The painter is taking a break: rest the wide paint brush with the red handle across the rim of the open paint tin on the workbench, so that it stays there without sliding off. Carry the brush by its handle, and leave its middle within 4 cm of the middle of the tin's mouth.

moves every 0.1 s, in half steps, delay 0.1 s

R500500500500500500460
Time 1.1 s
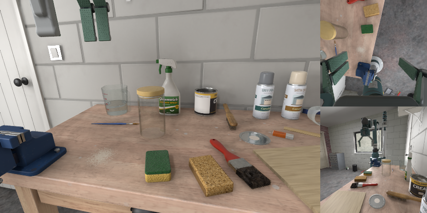C519 R463496337500600500496500400164e312367342

R505504503500500500460
R513508507500498500460
R528518512500494500500
R545530518500488500500
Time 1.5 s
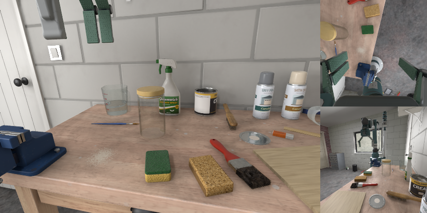C519 R465497338500600500497500400164e314367342

R556538524500480500460
R554536524500472500460
R550532523500466500460
R549532521502466498460
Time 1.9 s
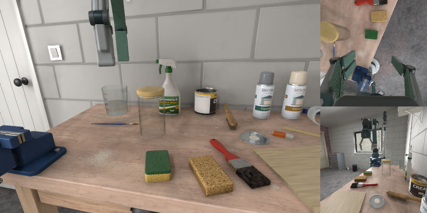C519 R477505343499600499515500401124e327369343

R547532520502466498460
R547530520500466498460
R546530522500466498477
R545530520500466498500
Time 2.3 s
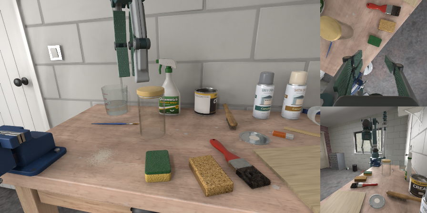C519 R489513349499600500544500410064e343374344

R547532518500466498500
R547530520500464498500
R547530520502464498500
R544530522502466498500
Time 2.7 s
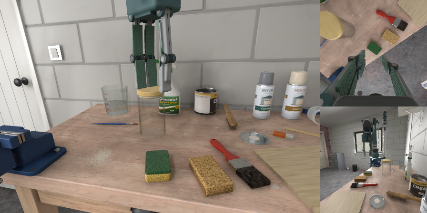C519 R498519352499600500565500424060e352377346

R547530520500466498500
R545530520500466498500
R547532520500466498500
R547530520500466498500
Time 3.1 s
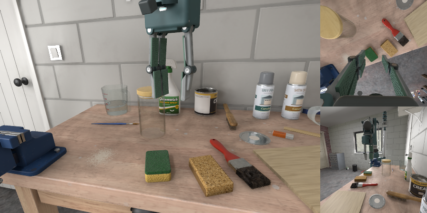C519 R508526357499600500583501444060e363383347

R547530520500466498500
R545532520500466498500
R544532522500466498500
R545532520500466498500
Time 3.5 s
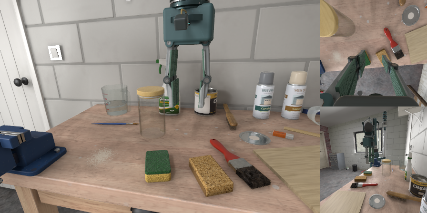C519 R518533362499600500595500468060e374389350

R545534518500466500500
R543536517500466500500
R543536519502466498500
R541536519502466498500
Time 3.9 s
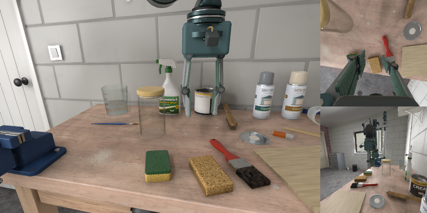C519 R528541366499600499600501495060e385397352

R545546520500466498500
R548554523500468498500
R547558520500476498500
R541560517500488498500
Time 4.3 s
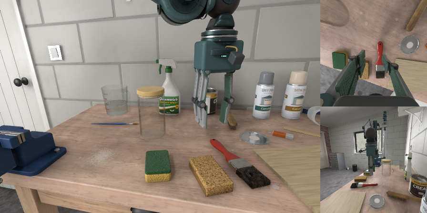C519 R540554371499600500598501522060e399409355

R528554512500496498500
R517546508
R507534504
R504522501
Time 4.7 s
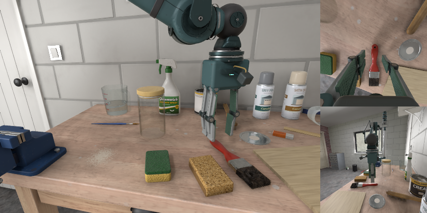C519 R544563373499600500597501524060e404415356

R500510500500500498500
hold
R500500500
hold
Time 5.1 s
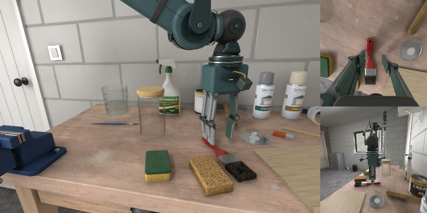C519 R545566373500600500597500524060e405417357

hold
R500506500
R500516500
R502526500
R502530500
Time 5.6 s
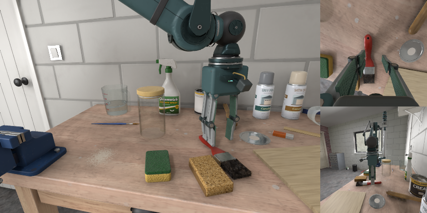C519 R545568373500600500597500524060e406418357

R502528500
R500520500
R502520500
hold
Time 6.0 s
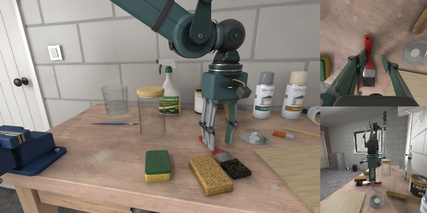C519 R544571373499600499597501524060e408420357

hold
R504508501
R504494501
R499474504
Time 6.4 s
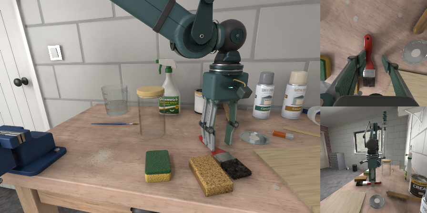C519 R545571373498600499597502524059e408420357

R490456508
R475462521
R467484532500498498500
R467510532
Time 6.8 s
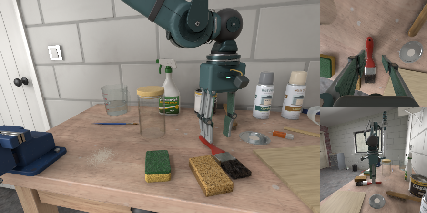C519 R541564377500600500597500524060e402413358

R475530523
R487538514
R495536503
R500528500
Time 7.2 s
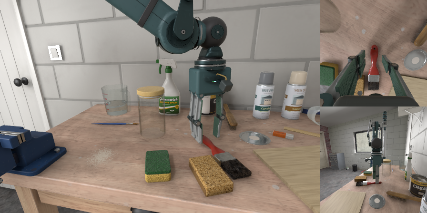C519 R536569381501600500597499525060e402413360

R500516500
R500506500
R500502498
hold
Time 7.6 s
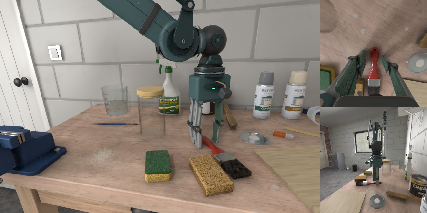C519 R536573381500600500597500525060e404415360

hold
R500500500500500500460
R500500500500500500460
R500500500500500500460
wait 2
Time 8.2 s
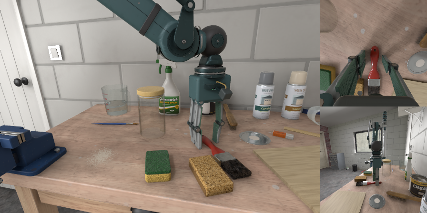C519 R536573381500600500597500525059e404415360

R500500500500500500460
R500500500500500500490
R500500500500500500490
R500500500500500500490
